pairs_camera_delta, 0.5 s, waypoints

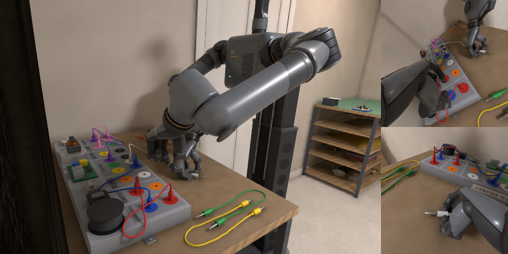R 8 184 836, 32 95 2, -76 27 -59, 0, tips 17 34 106, 25 56 107, 6 44 69, -13 40 61. L -54 99 559, -3 96 28, 62 24 -75, 9, tips 17 -28 107, 26 -64 109, 6 -44 75, -13 -40 67. Base. Camera 408, 4 -96 -28

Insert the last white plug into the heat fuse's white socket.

R: position x=+0 y=-32 z=-8 rotation rx=+0.1 ry=+0.1 rz=+0.0 thumb thumb_x=+1 thumb_y=+8 thumb_z=-2 index index_x=-1 index_y=-7 index_z=-2 middle middle_x=+0 middle_y=+0 middle_z=-5 ring ring_x=+0 ring_y=+1 ring_z=-4 | L: position x=+0 y=+0 z=+0 rotation rx=+0.0 ry=+0.0 rz=-0.1 grip=+1 thumb thumb_x=+0 thumb_y=-1 thumb_z=+1 index index_x=+0 index_y=+0 index_z=+0 middle middle_x=+0 middle_y=+0 middle_z=+0 ring ring_x=+0 ring_y=+0 ring_z=+0 | base forward=+0 left=+0 turn_left=+0.0
